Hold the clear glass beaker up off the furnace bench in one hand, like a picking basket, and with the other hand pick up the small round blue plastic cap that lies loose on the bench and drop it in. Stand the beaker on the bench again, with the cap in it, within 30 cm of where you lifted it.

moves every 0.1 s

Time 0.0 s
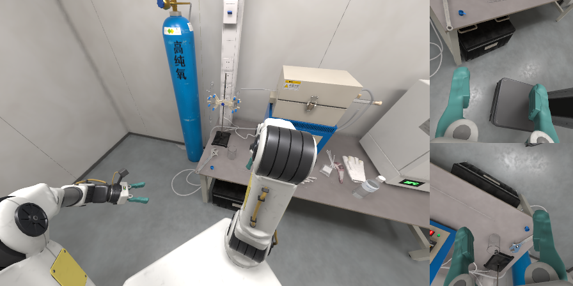C543 R550639357500600500413500451072e531547293 L429642323570562534551490415072e427554261

R500499499 L500499499
R502499501501498499500 L500500501500500501500
R504499505503495498500 L501501504500499502500
R507499511506490496500 L501502508499498503500
R510500517507487494500 L501503512498498504500
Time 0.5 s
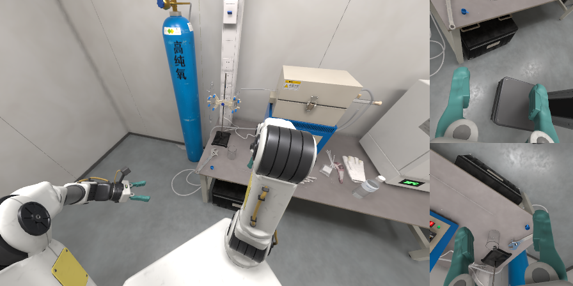C543 R552639361504600505418506443072e531547293 L429643326568565535553490415072e427554262

R511500520508484493500 L502505518497497505500
R511500522508483493500 L503506523497495506497
R510499522509483492500 L504507525498494507500
R510499522509483492500 L504505526499494508500
R509498522508483492500 L505504527499494507500
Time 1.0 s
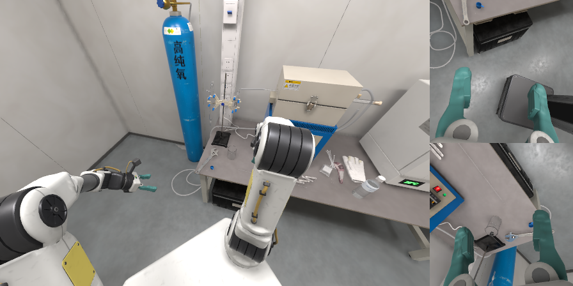C544 R557640372512597521440524424072e532548296 L431646338557573537560493420069e429556266

R508497522508483491500 L506504528500493507500
R507496522508483491500 L507503528501493506500
R506496521508484491500 L508501527501493506497
R506496521508484491500 L509500527501493505500
R506495522507483490500 L510499527502493505500
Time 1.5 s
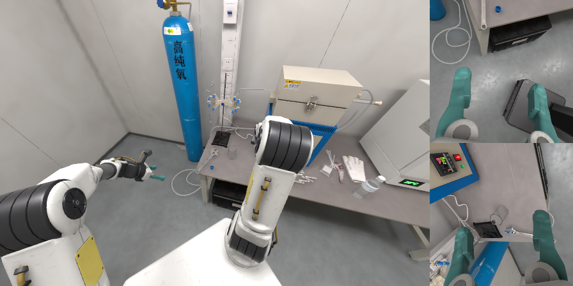C544 R561639383519591537469542415072e534549299 L435648352545578543569500428066e433558272

R505495521507483490500 L511498527503492505500
R503495520507484490500 L512497526504492504500
R502494520507484490500 L513496526504492503500
R502493521507484489500 L513495525504493503500
R501493520507484489500 L514495525504493502500
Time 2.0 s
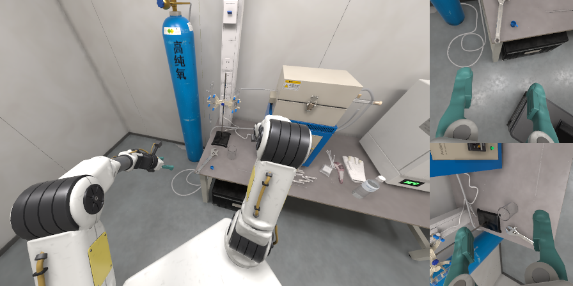C544 R562636395521582553502554416072e535551303 L441647366535578552577508437066e437561276

R500492520507484489500 L515494524505493502497
R499492519507484489500 L516493523505493501500
R499492518507484489500 L517492522506493501496
R498492518507485489500 L518491522506493500500
R497492518507485489500 L518491521506493500500
